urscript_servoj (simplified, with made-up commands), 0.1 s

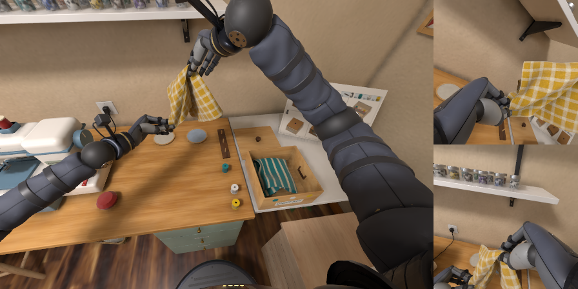R joints 79 22 -47 108 44 -92 80, 578 -5 469, 25 50 -83, 97 -14 21, 0, tips 16 38 125, 22 51 126, 6 48 126, -13 47 122, -28 49 109. L joints 45 55 -57 113 38 -17 109, 570 88 290, 17 -96 -24, -99 -17 -1, 0, tips 13 -40 124, 22 -50 126, 3 -49 126, -13 -47 121, -27 -49 109. Torso joints 698. Base. Head -8 48. Camera 129 -11 657, 66 -9 -74, -14 -99 0
right: servoj([1.3782, 0.3814, -0.8213, 1.8890, 0.7710, -1.5982, 1.3986])
right: rq_move(255)
right: set_thumb([0.016, 0.038, 0.125])
right: set_index([0.022, 0.051, 0.126])
right: set_middle([0.006, 0.048, 0.126])
right: set_ring([-0.013, 0.047, 0.122])
right: set_little([-0.028, 0.049, 0.109])
left: servoj([0.7817, 0.9587, -0.9956, 1.9749, 0.6566, -0.2892, 1.9096])
left: rq_move(255)
left: set_thumb([0.013, -0.040, 0.124])
left: set_index([0.022, -0.050, 0.126])
left: set_middle([0.003, -0.049, 0.126])
left: set_ring([-0.013, -0.047, 0.121])
left: set_little([-0.027, -0.049, 0.109])
set_torso([0.698])
set_base([0.000, 0.000, 0.0000])
set_head([-0.1389, 0.8360])

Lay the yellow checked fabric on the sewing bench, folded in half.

right: servoj([1.3787, 0.3812, -0.8202, 1.8889, 0.7711, -1.5982, 1.3987])
right: set_thumb([0.020, 0.075, 0.107])
right: set_index([0.019, 0.029, 0.115])
right: set_middle([0.005, 0.038, 0.119])
right: set_little([-0.027, 0.050, 0.109])
left: servoj([0.7611, 0.9472, -0.9793, 1.9713, 0.6365, -0.2914, 1.9173])
left: rq_move(250)
left: set_thumb([0.016, -0.034, 0.123])
left: set_index([0.021, -0.059, 0.125])
left: set_middle([0.004, -0.063, 0.125])
left: set_ring([-0.013, -0.063, 0.122])
left: set_little([-0.029, -0.068, 0.110])
set_base([0.000, 0.000, 0.0002])
